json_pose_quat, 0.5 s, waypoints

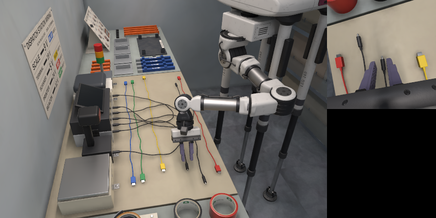R 639 238 877, 16 41 -90, 93 -37 0, 23. Base. Camera 1072 865 1649, -38 -72 -57, -88 48 -2
{"arm": {"position": [0.639, 0.238, 0.877], "rotation": [0.125, -0.807, -0.546, -0.186], "gripper": 0.023}, "base": [0.000, 0.000, 0.000]}

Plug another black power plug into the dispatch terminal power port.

{"arm": {"position": [0.637, 0.233, 0.835], "rotation": [0.118, -0.822, -0.524, -0.190]}}
